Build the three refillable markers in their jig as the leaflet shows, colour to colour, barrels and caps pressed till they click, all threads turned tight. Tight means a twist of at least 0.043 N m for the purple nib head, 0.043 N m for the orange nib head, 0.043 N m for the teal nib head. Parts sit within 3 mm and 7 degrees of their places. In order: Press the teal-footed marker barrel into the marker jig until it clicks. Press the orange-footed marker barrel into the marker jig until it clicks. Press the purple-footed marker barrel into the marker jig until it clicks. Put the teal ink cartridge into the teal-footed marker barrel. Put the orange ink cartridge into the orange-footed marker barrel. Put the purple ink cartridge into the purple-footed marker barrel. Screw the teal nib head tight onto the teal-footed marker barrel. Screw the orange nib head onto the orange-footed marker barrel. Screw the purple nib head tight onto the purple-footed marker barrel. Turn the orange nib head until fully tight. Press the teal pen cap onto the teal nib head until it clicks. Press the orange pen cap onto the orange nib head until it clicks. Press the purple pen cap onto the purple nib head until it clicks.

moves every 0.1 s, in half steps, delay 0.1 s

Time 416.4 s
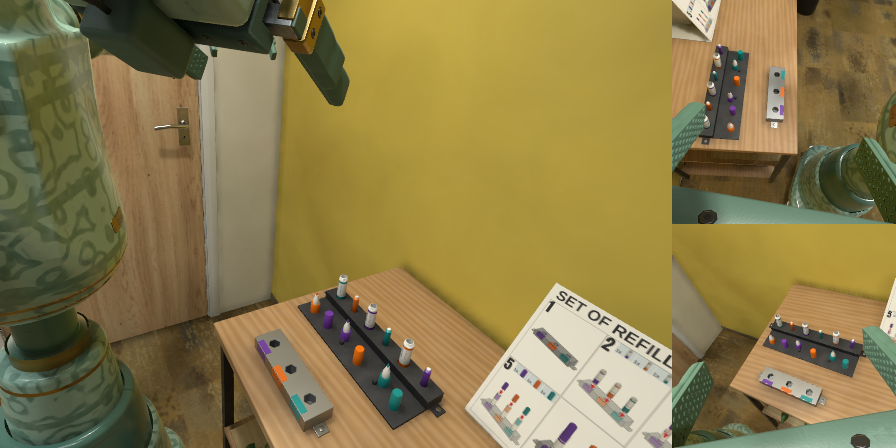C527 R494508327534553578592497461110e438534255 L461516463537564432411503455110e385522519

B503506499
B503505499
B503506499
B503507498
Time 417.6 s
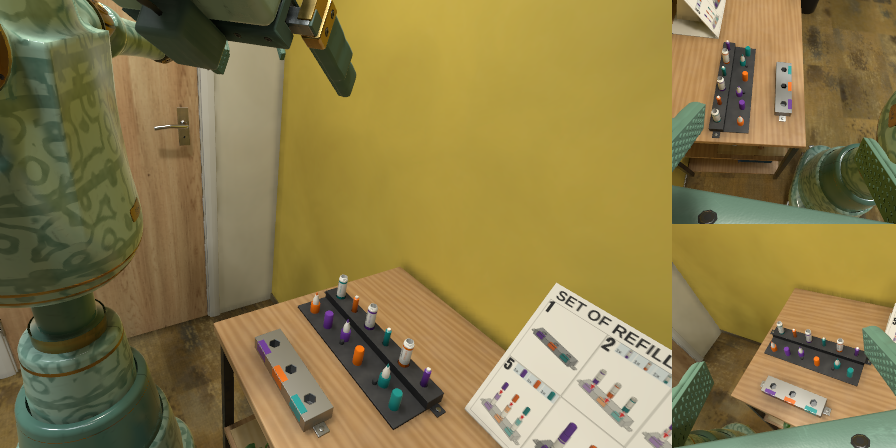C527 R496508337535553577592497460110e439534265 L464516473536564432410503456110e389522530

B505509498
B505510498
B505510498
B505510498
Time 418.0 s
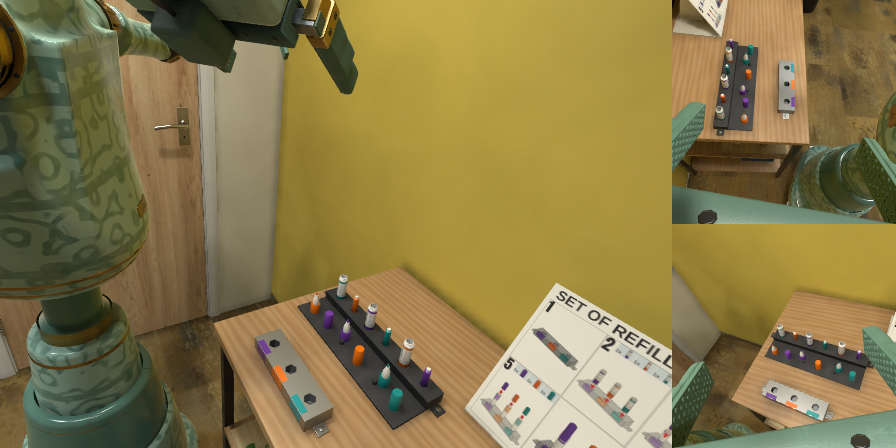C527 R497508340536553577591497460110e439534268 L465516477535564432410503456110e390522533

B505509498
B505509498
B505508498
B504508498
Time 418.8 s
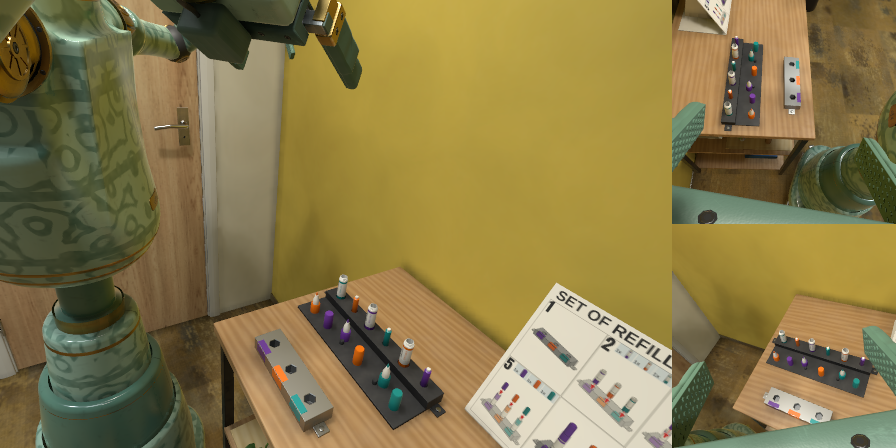C527 R498508347536553577591497459110e440534276 L468516484535564431410503457110e394522542

B503505499
B502504499
B501504499
B501503499
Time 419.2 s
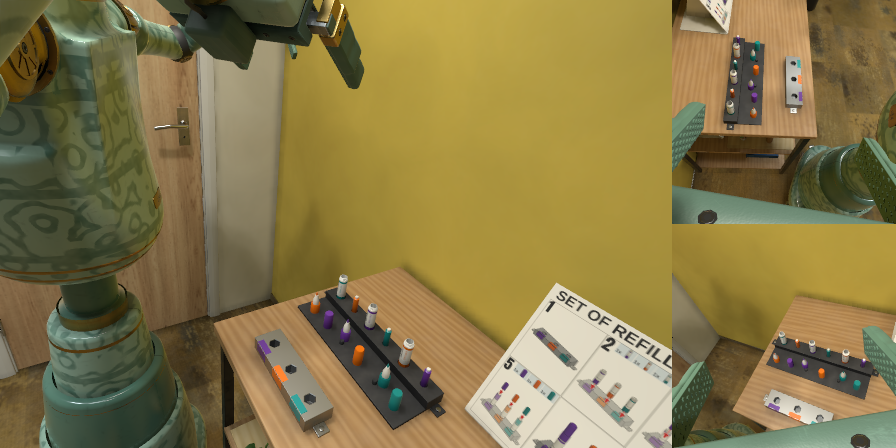C527 R498508349537553577591497458110e440534278 L469516486534564431410503457110e395522544

hold
hold
hold
hold
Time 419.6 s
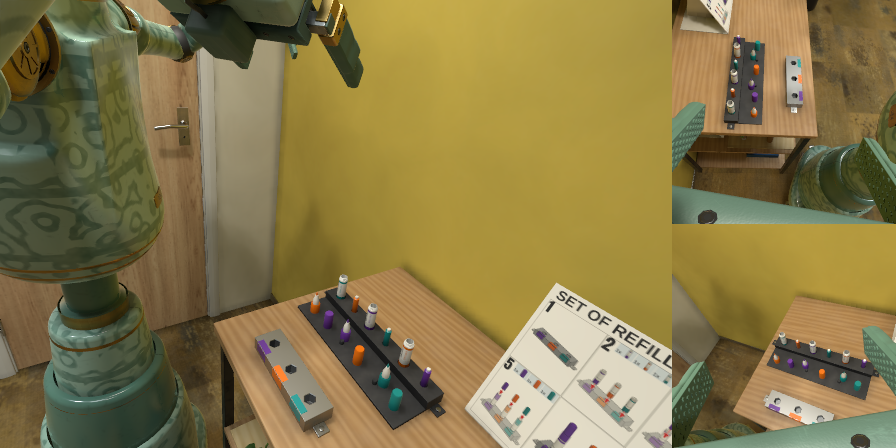C527 R498508349537553577591497458110e440534279 L469516486534564431409503458110e395522544

hold
hold
hold
hold
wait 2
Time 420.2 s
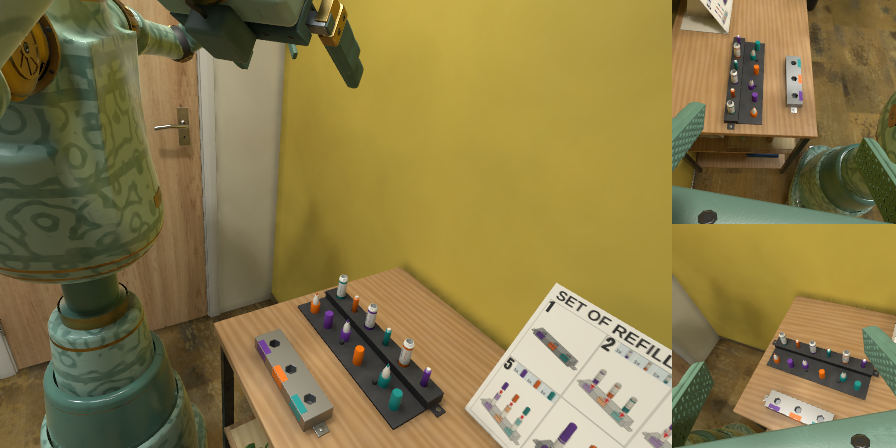C527 R498508349537553577591497458110e440534279 L469516486534564431409503458110e395522544

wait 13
B500504500
B500512500
B500521500
B499530500
B499538500
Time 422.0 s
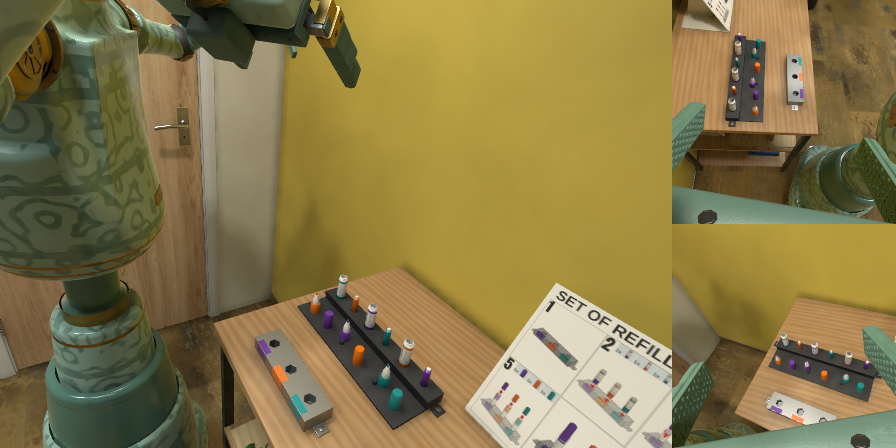C527 R497508354537553577591497458110e438534286 L468516491534564431409503458110e393522552

B499545500
B500548500
B500550500
B499550500
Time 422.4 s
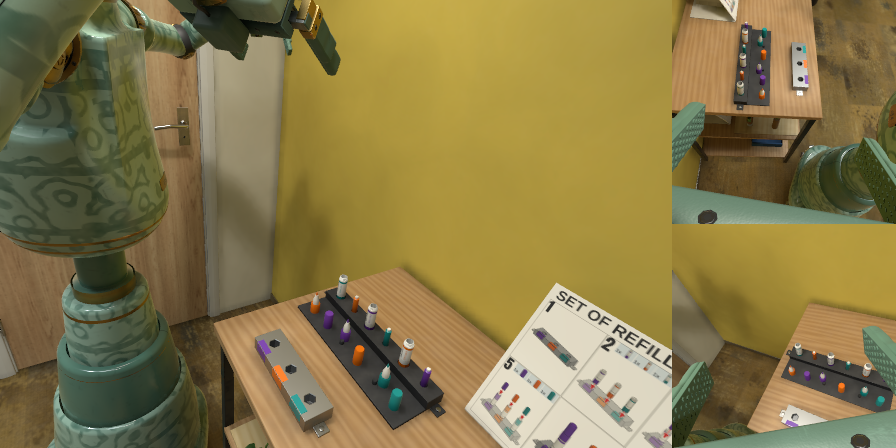C527 R492508373537553577591497458110e433534305 L462516510534564431409503458110e388522571

B499548499
B499543499
B500536500
B500529500
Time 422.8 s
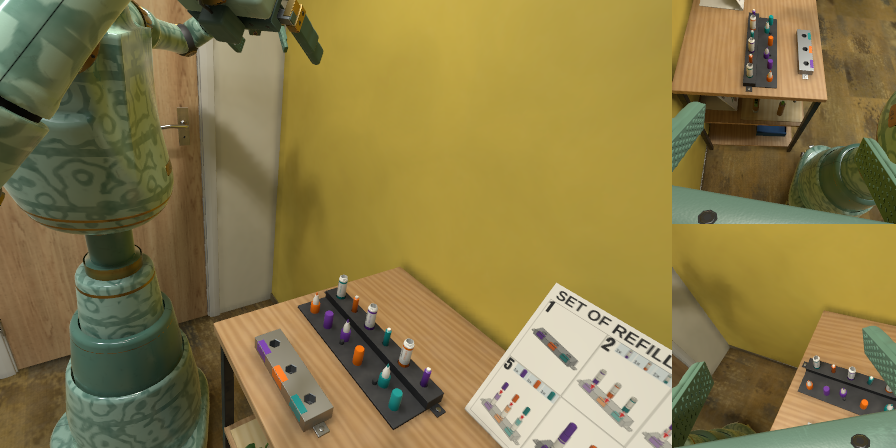C527 R486508392537553576591497458110e428534323 L457516530534564431409503458110e383522589

B500520500
B499510500
B501503500
B506502500
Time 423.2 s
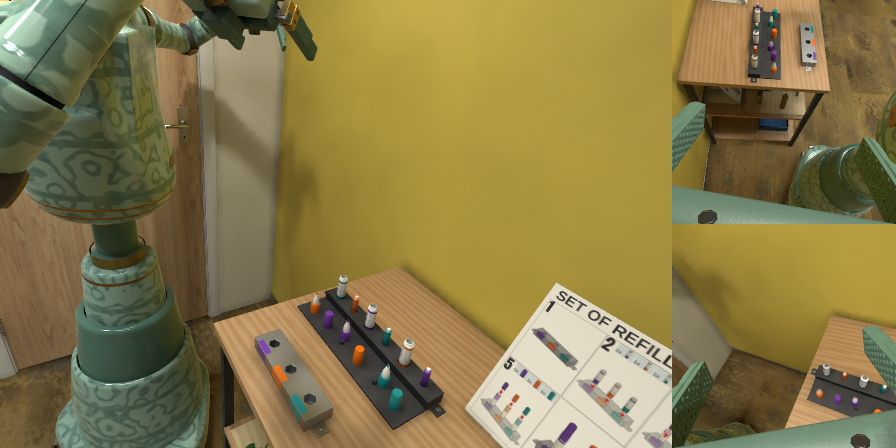C527 R485508399537553576591497458110e427534328 L456516537534564431409503458110e382522594

B511504500
B516506500
B521508500
B525510500
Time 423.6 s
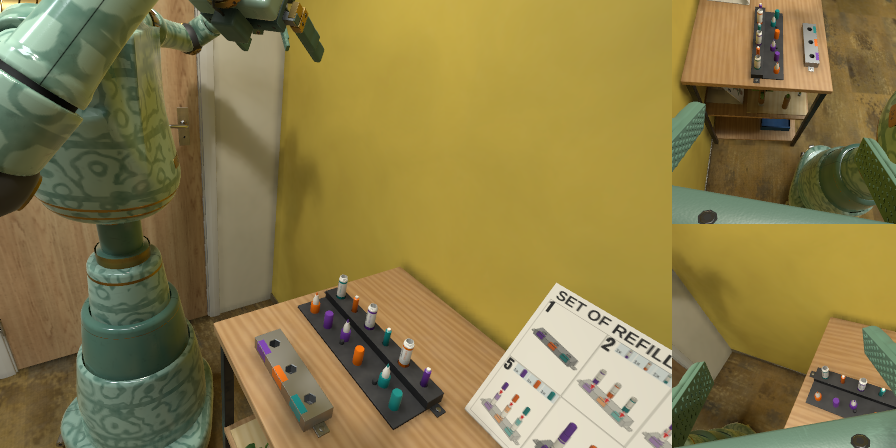C527 R488508400537553577591497458110e430534331 L459516538534564431409503458110e385522597

B528511500
B530512500
B532513500
B533513500
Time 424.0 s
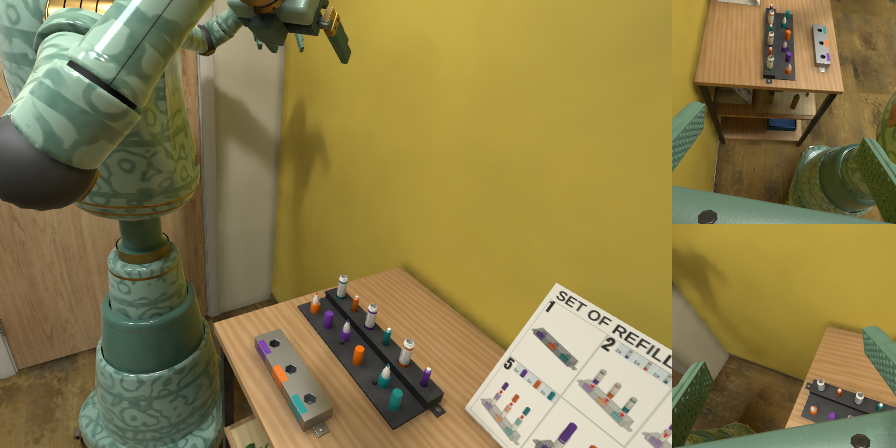C527 R500508409537553577591497458110e443534340 L471516546534564431409503458110e399522606

B533513500
B532513500
B530512500
B527511500
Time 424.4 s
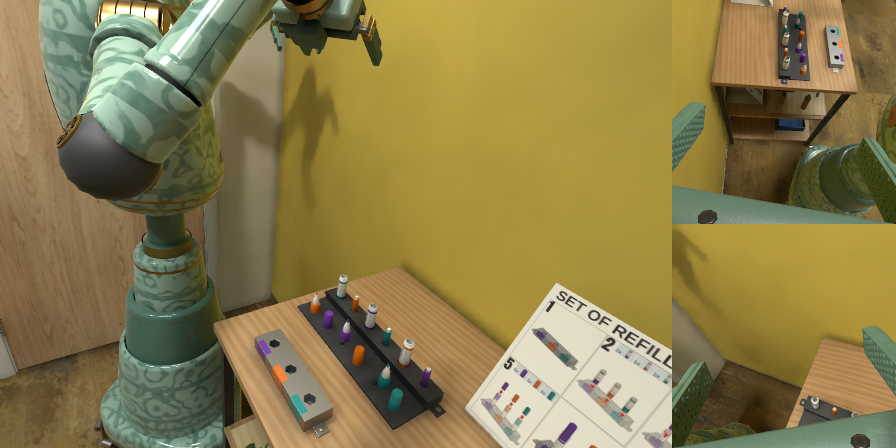C527 R511508417537553577591497458110e452534347 L482516554534564431409503458110e408522612

B523509500
B519507499
B515506499
B510504500
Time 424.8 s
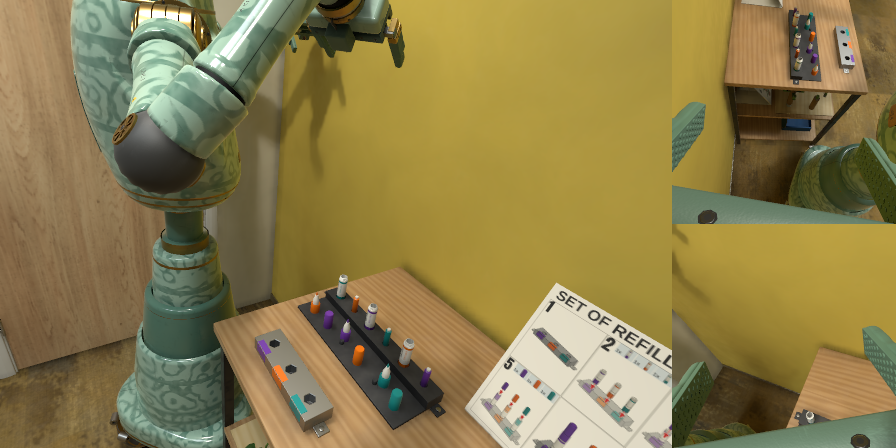C527 R520508423537553576591497458110e462534354 L492516561534564431409503458110e418522620

hold
hold
hold
hold
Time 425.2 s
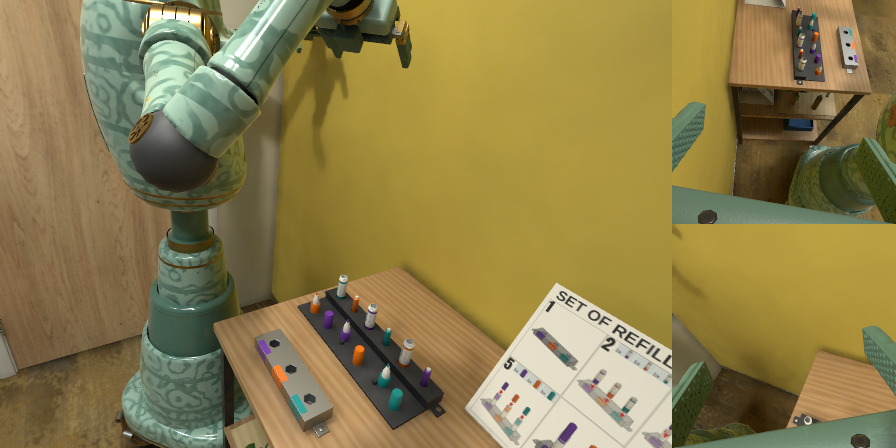C527 R522508425537553576591497458110e463534354 L493516562534564431409503458110e419522620

hold
hold
hold
hold
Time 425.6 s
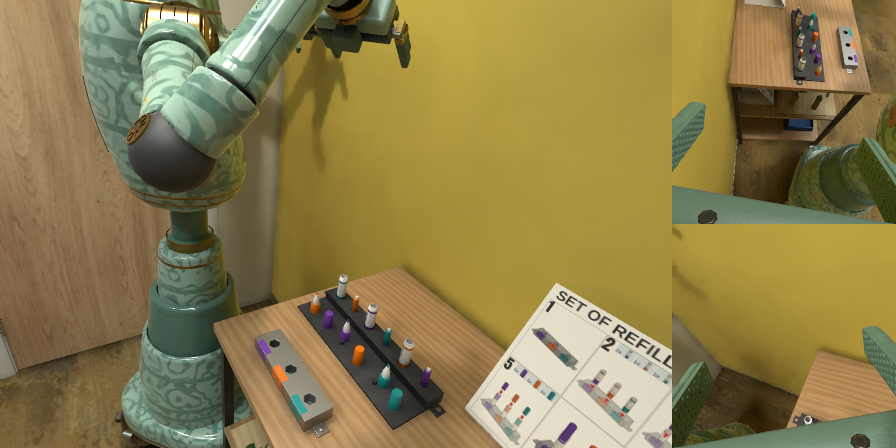C527 R522508424537553576591497458110e463534354 L493516562534564431409503458110e419522620

hold
hold
R503500506503498500500
R504498510506498497500
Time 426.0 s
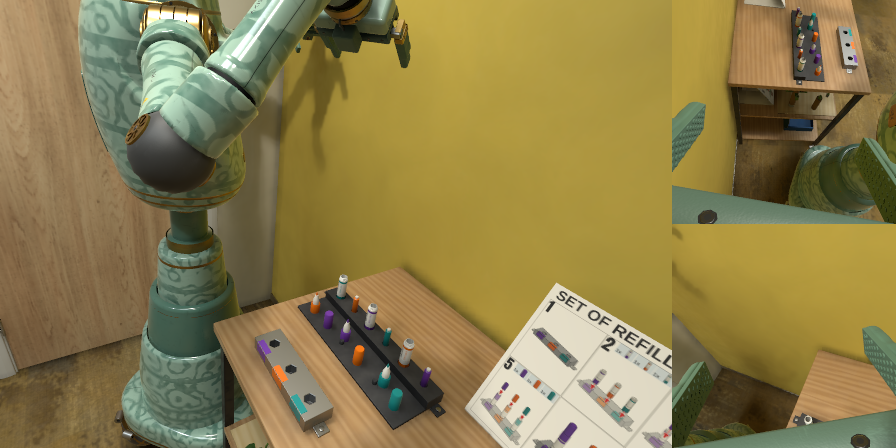C527 R522508424537553577591497458110e463534354 L493516562534564431409503458110e419522620

R508498514510498496500
R511496520513496496500e500508503
R516496524516494496500e500508503
R517494528520494494500e501514504
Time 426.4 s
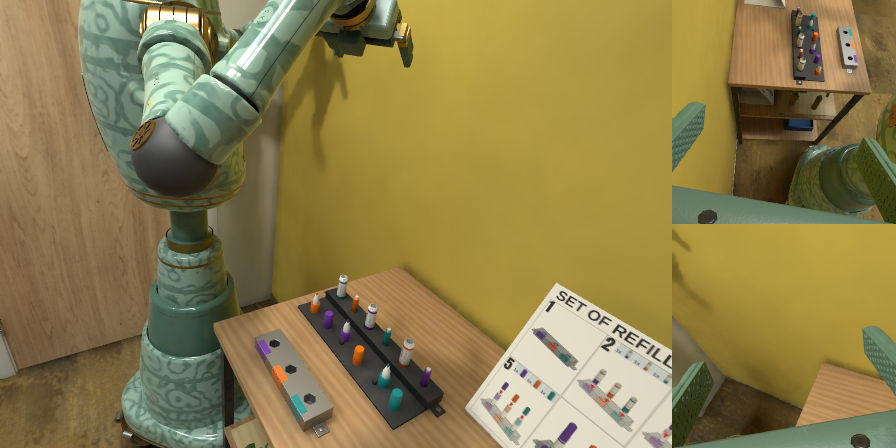C527 R524507428536546581592498460110e464536355 L493516562534564431409503458110e419522620

R520492531524496493500e503520508
R521488533528496494500e503522508
R524486535533498493500e503524511
R525484537537500494500e506526514
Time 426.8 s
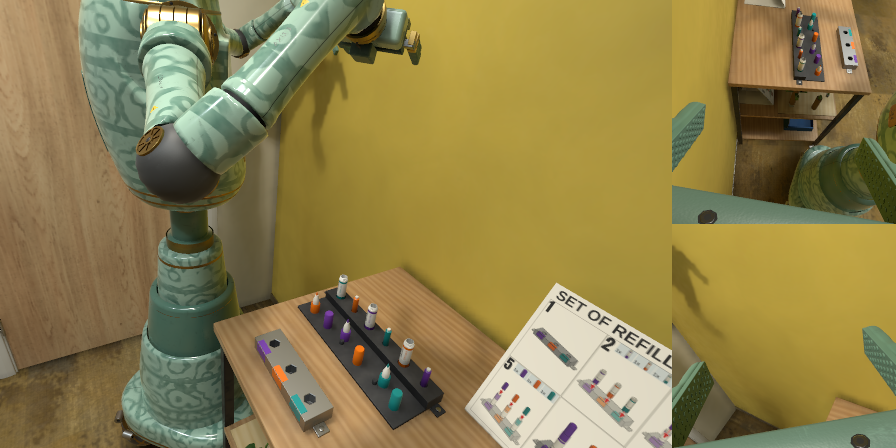C527 R528506435535529589593501464110e465540357 L493516562534564431409503458110e419523620

R530482535541500496500e504528516
R534480531544504499500e504530516
R538480527548508500500e504532518
R542484523551510503500e503534520
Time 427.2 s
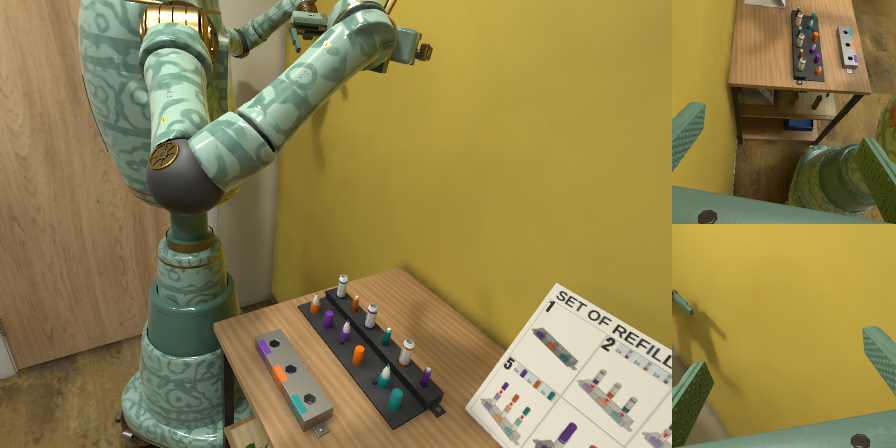C527 R535502442537501593593509463110e466545360 L493516562534564431409503458110e419522620

R550490516552514507500e504534521
R555498507552520513500e504534521
R561510501552524518500e504536524
R565524494550526521500e503534525
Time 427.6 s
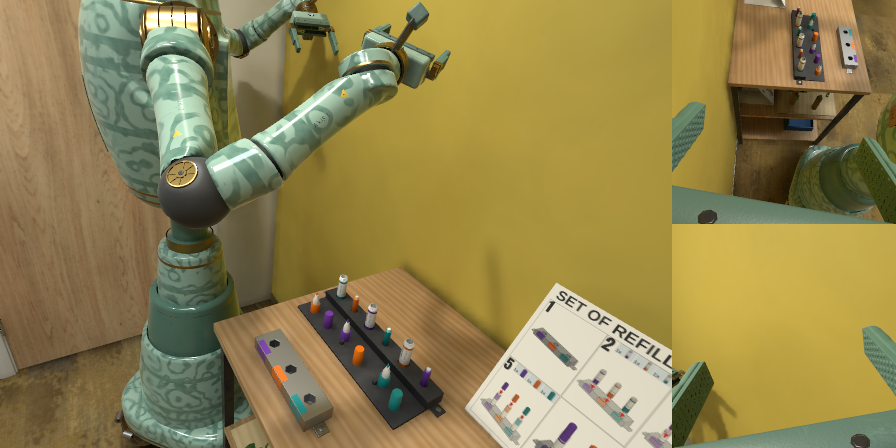C527 R544501445546473585588526461110e467551363 L493516562534564431409503458110e419523620

R566542490547530527500
R566562487544534532500
R562580489540538537500
R557600491533538541500e504528527
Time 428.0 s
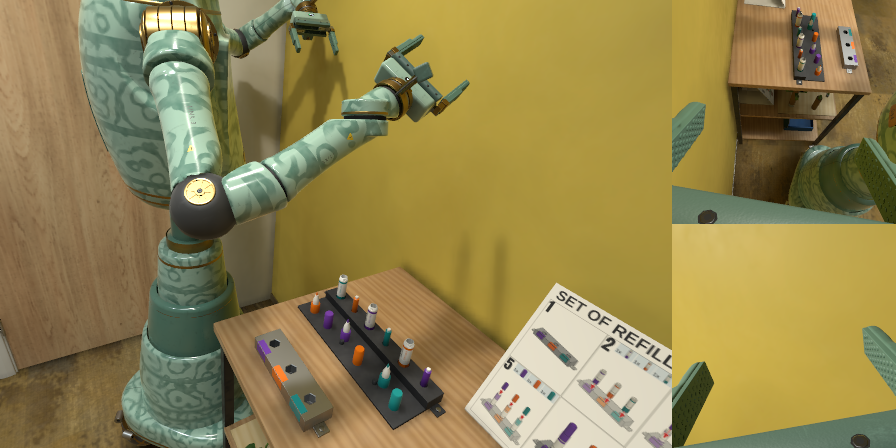C527 R560511444571458557568559457110e468559370 L493516562534564431409503458110e419522620

R547618493525538545500e504528530
R534634497517538548500e506526528
R517644503510536552500e507522527
R501650507501534555500e509520525
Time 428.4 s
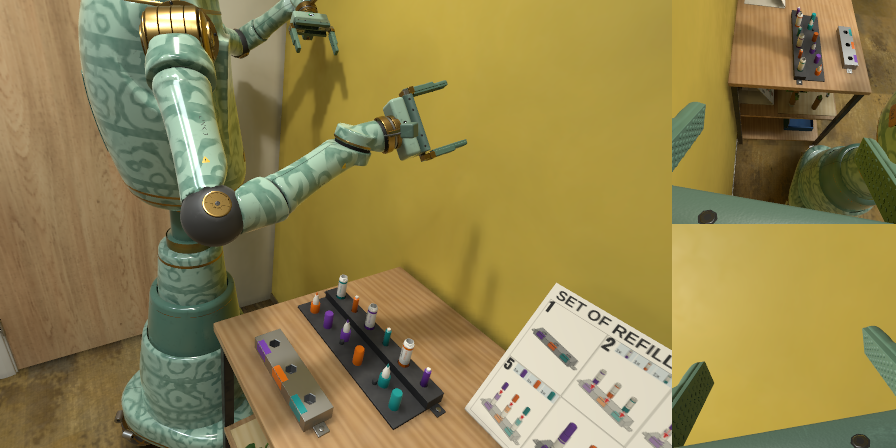C527 R568536443594478528533583455110e468565377 L493516562534564431409503458110e419522620

R486652511494530557500e509516525
R470650513487526555500e510514524
R453646513479520555500e511512523
R441636511473516555500e513512521
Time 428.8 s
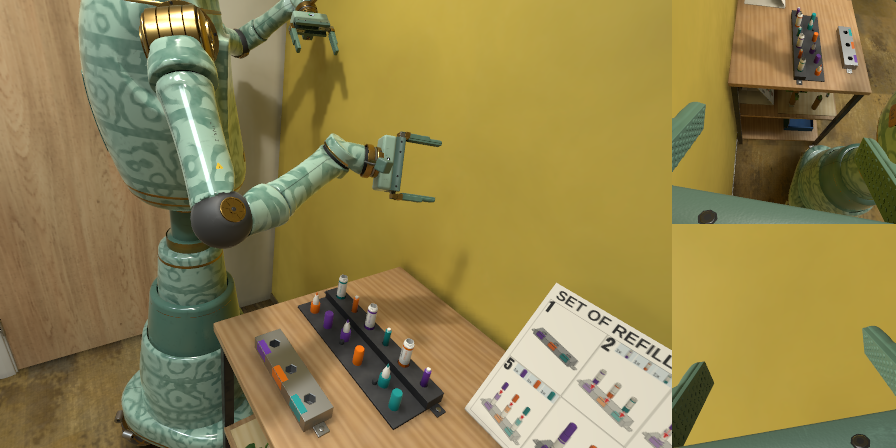C527 R564568445598517507489585448110e470569382 L493516562534564431409503458110e419522620

R434622510470512552500e513508521
R426608506466506548500e511506520
R425592501462502544500e511506517
R425578499462498541500e511506517
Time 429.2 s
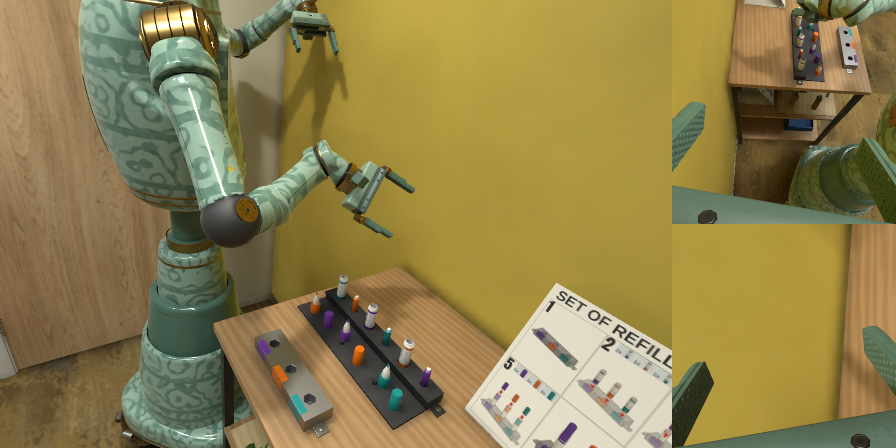C527 R549593446586551492458561433110e472570385 L493516562534564431409503458110e419522620

R431562496463496537500e510504516
R436550493463492531500e508504514
R445540493465490527500e508504514
R452530492469490523500e507504513
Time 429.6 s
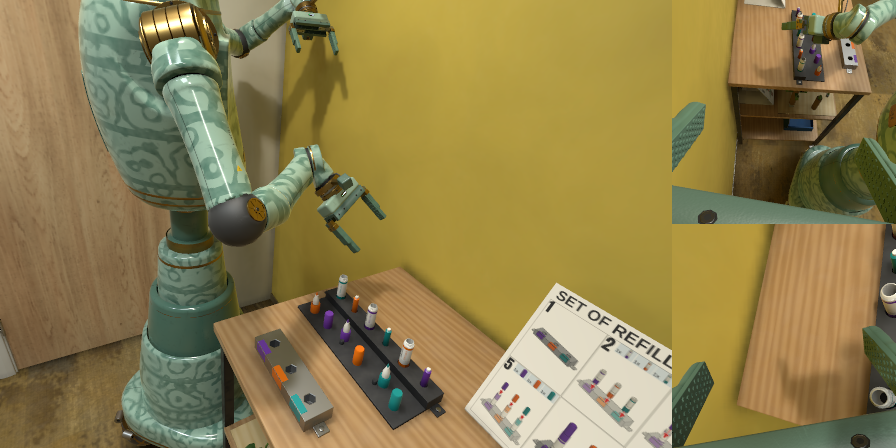C527 R535606445572566479450529418110e474571388 L493516562534564431409503458110e419522620

R459522493473492518500e507502510
R467516493477492514500e506502508
R475512494483492511500e504500507
R482508496487494510500e501502504
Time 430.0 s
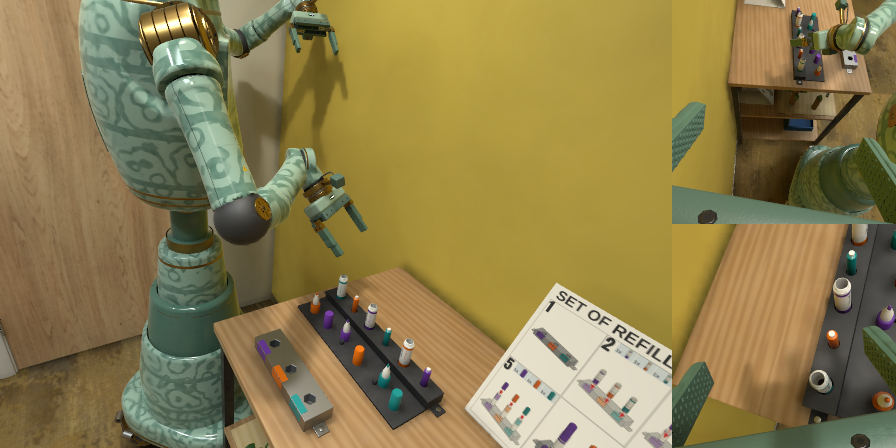C527 R527610444565570471453506412110e475571390 L493516562534564431409503458110e419522620

R489504497492496506500e501502504
Re500500503
hold
hold
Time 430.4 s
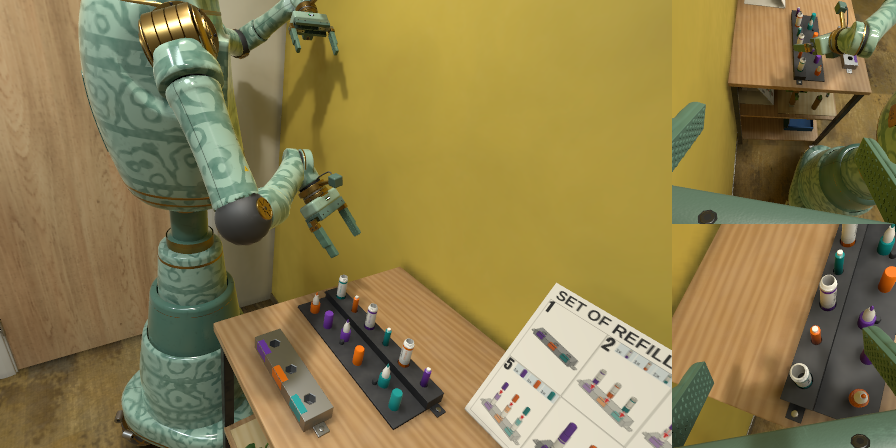C527 R525611444563571469456500410110e476571390 L493516562534564431409503458110e419522620

hold
R501518499500500500460
R503538497500500500460
R504554496499498499460
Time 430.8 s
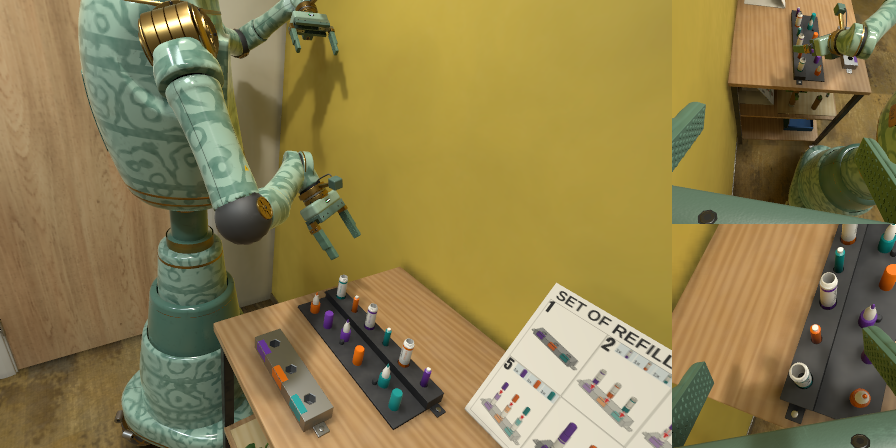C527 R525615443563571469455500410110e476571390 L493516562534564431409503458110e419522620

R506560494
R503556494500498500460
R501542496500498500465
R501522499
